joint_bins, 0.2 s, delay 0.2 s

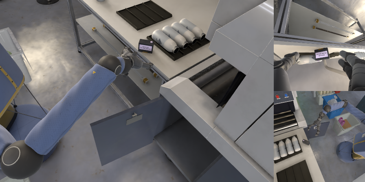R joints 94 24 -78 89 -47 13 8, 890 215 908, 18 82 -54, -93 32 18, 128, tips 0 -76 177, 15 74 178, -15 74 178. Torso joints 350. Camera 964 -605 1643, -5 62 -78, 99 14 5

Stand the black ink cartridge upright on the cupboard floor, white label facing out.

128 119 126 115 135 139 108 215 128 128 128 128 128 128 128 128 128 128
